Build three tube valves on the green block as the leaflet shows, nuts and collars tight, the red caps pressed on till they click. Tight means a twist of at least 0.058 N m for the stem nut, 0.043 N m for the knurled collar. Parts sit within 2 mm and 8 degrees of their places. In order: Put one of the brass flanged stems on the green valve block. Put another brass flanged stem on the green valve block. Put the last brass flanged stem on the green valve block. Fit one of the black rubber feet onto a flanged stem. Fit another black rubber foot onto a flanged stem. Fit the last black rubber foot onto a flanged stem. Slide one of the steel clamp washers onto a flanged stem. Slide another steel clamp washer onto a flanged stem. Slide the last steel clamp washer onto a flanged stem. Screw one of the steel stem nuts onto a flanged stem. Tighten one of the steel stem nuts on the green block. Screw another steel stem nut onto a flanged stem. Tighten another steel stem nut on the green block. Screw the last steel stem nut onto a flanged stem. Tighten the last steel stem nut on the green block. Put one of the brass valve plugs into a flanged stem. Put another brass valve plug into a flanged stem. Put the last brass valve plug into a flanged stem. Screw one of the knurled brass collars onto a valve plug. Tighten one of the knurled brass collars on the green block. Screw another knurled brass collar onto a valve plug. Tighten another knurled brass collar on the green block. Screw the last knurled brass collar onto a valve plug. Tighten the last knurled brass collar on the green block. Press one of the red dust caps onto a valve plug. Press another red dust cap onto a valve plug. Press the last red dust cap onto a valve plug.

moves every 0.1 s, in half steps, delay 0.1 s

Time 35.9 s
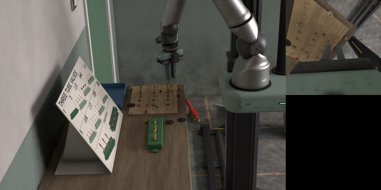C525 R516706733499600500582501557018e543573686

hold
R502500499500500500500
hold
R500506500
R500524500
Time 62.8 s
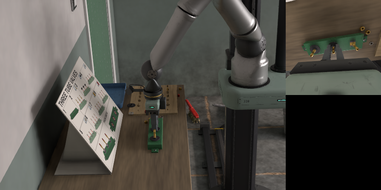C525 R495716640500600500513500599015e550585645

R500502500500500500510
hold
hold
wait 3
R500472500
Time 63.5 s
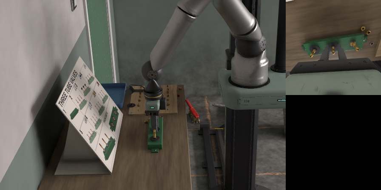C525 R495716640500600500513500599025e549585645

R499440503
R494426518
R486434537500504500500
R476468564500506500500
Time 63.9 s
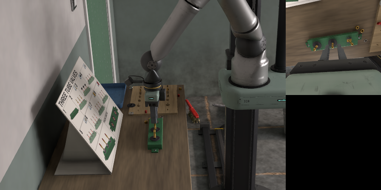C525 R495706641500600500513500599025e555580649

R469504586500506500500
R463520592500508500500
R466522592500508500500
R467522591500506500500
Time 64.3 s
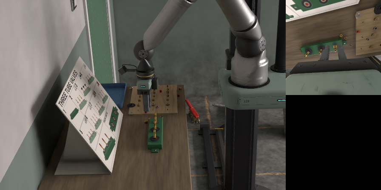C525 R488703658500600500518500598025e550579656

R466522592500508500500
R465522595500508500500
R466522592500508500500
R466522592501508502500
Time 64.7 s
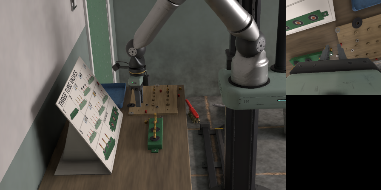C525 R480708679500600499524500597025e539582664

R466520589501506502500
R472518576500506500500
R481514557
R490506530
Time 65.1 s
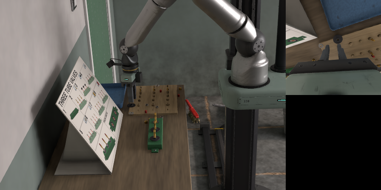C525 R473713698500600499529501596025e529588673

R496502509501502502500
hold
hold
R499518498
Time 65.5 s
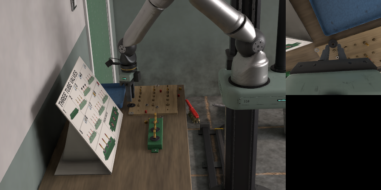C525 R472714702500600500530500595025e527589675

R500534496
R501530497
R502518499
R500508500
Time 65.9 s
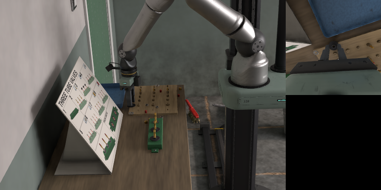C525 R472719702500600500530500595025e524591675

hold
hold
R500500500502498499495
hold
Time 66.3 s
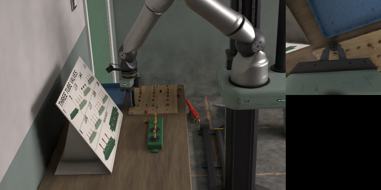C525 R472720702500600500530500595025e524592675

R500500500500500500495
hold
R500500500500500500495
R500500500
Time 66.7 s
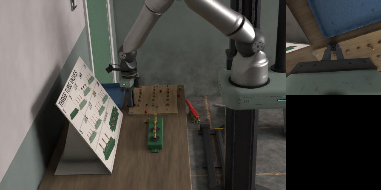C525 R472720702500600500529500596015e524592675

hold
hold
R500500500500500500496
R500500500500500500504
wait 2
R507478489499500503500
R514456473500500504500
R527456448504500510500
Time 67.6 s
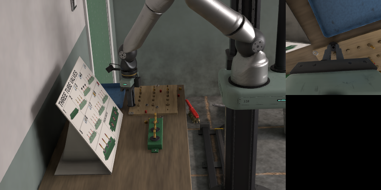C525 R472718701499600500529500596014e525591674

R539468426506500513500
R544472416505500516500
R544472416505500516500
R544474416504500514500
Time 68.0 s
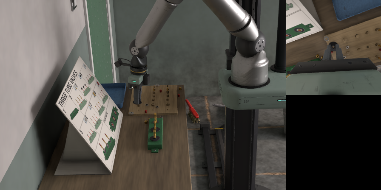C525 R480710686489599503529500596014e540581666

R544474416504500514500
R544474419505500516500
R544474419505500516500
R536478430506500513500
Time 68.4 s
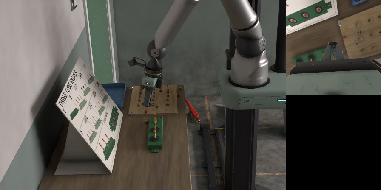C525 R490704667478597507529500596014e557575657

R527484448504500510500
R514492473
hold
R500500500
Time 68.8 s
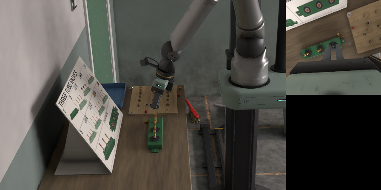C525 R496700656470595509529500596014e570574649

hold
hold
R498500501
R500504500
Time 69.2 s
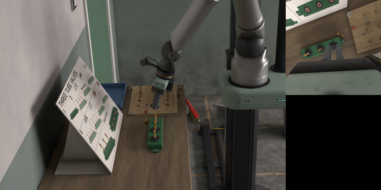C525 R496700656471595509529500596014e570574649

R503518498
R506532499
R504530500
R500518500
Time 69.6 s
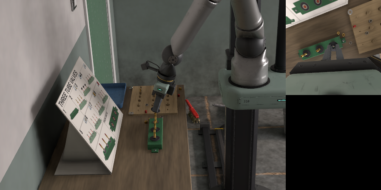C525 R497705656471595509530500596014e568575648

R500510500
R500506500
R496504500
R492502503499500498500
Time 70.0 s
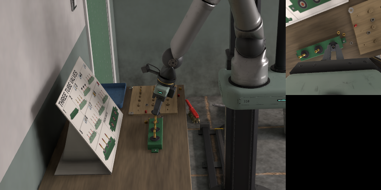C525 R497707656471595509529500596014e565576648

R494500501497500488500
R498500501493500478500e477502512
R498500501492500476500
R498502501492500476500
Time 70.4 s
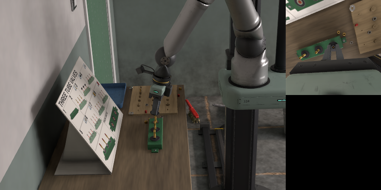C525 R496707656482598506529500596014e561577649

R498502501491500475500
R498502501492500476500
R500504500496500486500
R502506499
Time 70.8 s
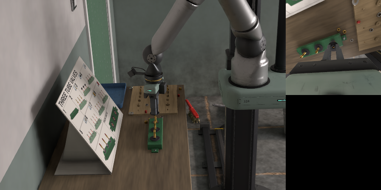C525 R496708656500600500529500596014e554578652

R504504500500500500500
hold
R500500500
hold
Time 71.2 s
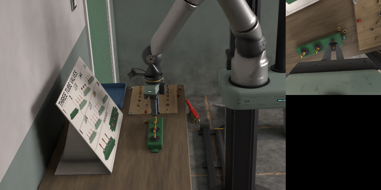C525 R496708656500600500529500596014e553579652

hold
R500514500
R500528500
R500532500
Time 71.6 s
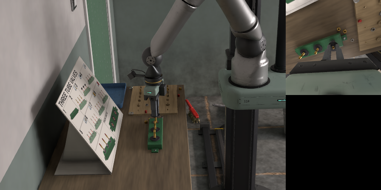C525 R496710656500600500529500596014e552580652

R500528500
R500520500
R500514500
hold
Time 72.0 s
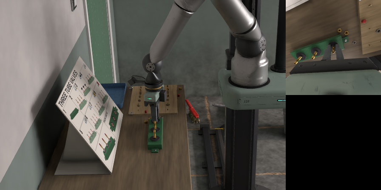C525 R496716656500600500529500596014e548583651

R500502500500500500511
hold
hold
hold
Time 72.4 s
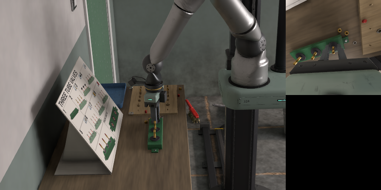C525 R496716656500600500529500596025e547583650

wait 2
R500474500
R498446501
R492432510500498500500
R480436522500494500503
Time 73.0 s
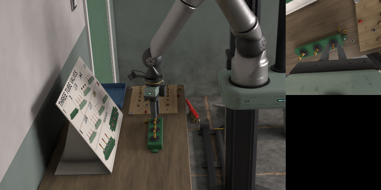C525 R496708656500600500529500596025e551580652

R464472541500488500500
R451512557502484499500
R443534564502484499500
R444536565500484500500
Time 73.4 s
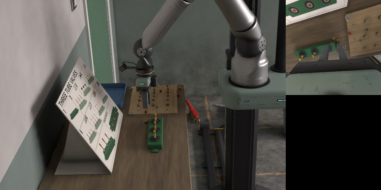C525 R487705666500600500520500598028e549579657

R446536564498482501500
R447536562500482500500
R456530551500486500500
R468522536501492502500
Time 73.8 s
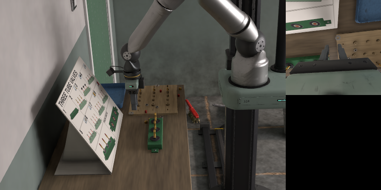C525 R475713680501600500507500600028e535586663

R484510519501496502500
hold
hold
R500500500
R500502500
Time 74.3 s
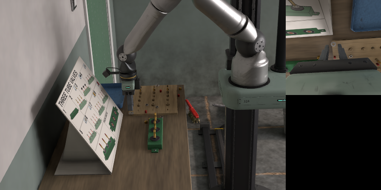C525 R472715684500600500504500600028e530589665

R500516500
R500530500
R500530500
R500520500
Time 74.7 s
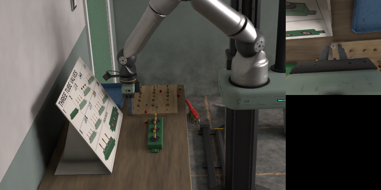C525 R472719684500600500504499600028e528591665

R500508500
hold
R500502500498500501472
hold
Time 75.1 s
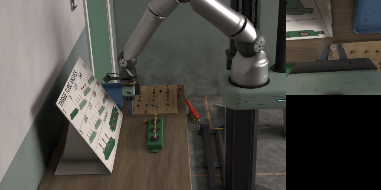C525 R472721684500600500504500600024e527592665

hold
hold
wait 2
R507484481501500502500
R517468459500500504500
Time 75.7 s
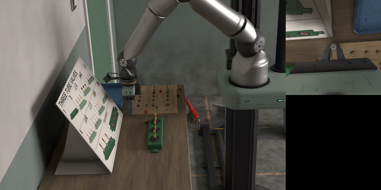C525 R472721684500600500504500600018e527592666

R525464435501500509500
R531472417501500513500
R535474409501500513500
R535474409501500513500
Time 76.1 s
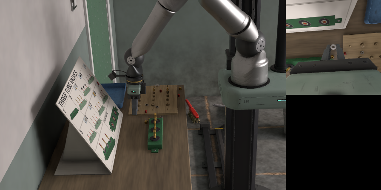C525 R477714670493600501504500600018e537585660

R534474411500500514500
R534474408500500514500
R535474409501500513500
R534474408501500513500
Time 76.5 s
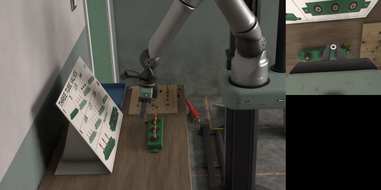C525 R485708650482598501504500600018e553580651

R534474408501500513500
R533478413500500512500
R526490432499498510500
R516504454500498507500
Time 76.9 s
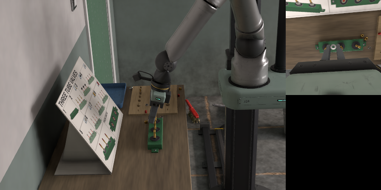C525 R493703630472596501504500600018e569579641

R508506479500500504500
R502502492
hold
hold
